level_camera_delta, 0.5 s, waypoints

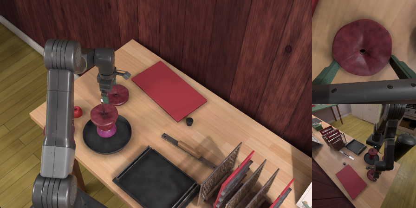R -199 1406 1150, 0 100 0, -19 0 -98, 110. Base. Camera 1420, 0 79 61, 100 0 0

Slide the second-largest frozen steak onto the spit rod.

R503501500501500500473
